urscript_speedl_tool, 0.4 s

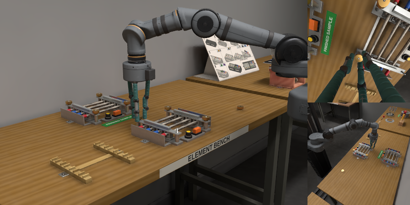R -61 430 1259, 1 100 0, 94 -1 34, 31. Base. Camera 487, 0 29 96, 100 1 0

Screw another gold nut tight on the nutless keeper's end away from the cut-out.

speedl(in_tool([0.001, 0.001, 0.000, 0.00, -0.01, 1.55]), a=5)
rq_move(212)
set_base([0.000, 0.000, 0.000])
